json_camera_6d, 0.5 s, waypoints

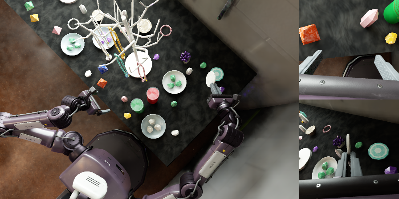R 304 -65 1014, -17 -77 61, 96 2 29, 6. L -249 13 1106, 41 -4 91, 57 79 -23, 110. Camera 1161, 0 -12 -99
{"right": {"position": [0.304, -0.065, 1.014], "rotation": [0.236, -0.634, -0.737, 0.957, 0.019, 0.291], "gripper": 0.006}, "left": {"position": [-0.249, 0.013, 1.106], "rotation": [0.709, -0.614, -0.347, 0.571, 0.789, -0.229], "gripper": 0.110}}

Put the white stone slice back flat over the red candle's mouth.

{"right": {"position": [0.210, -0.042, 0.948], "rotation": [0.545, -0.693, -0.472, 0.650, -0.007, 0.760], "gripper": 0.000}, "left": {"position": [-0.250, 0.012, 1.106], "rotation": [0.709, -0.614, -0.348, 0.571, 0.789, -0.229], "gripper": 0.110}}
